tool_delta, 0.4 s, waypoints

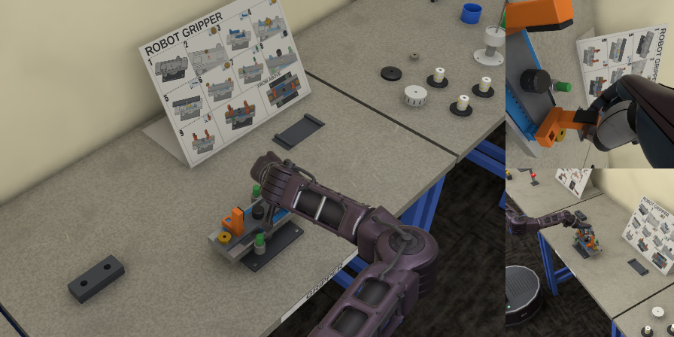R 55 923 910, 45 75 49, -72 -2 70, 1, tips 8 35 102, 12 61 106, 6 38 52, -9 36 47, -19 35 42. Base. Camera 1046, 0 70 72, 100 0 0

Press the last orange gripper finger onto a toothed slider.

R494497493495502503499t507529482i509457478m500500501r500500500l500500500 B500500500
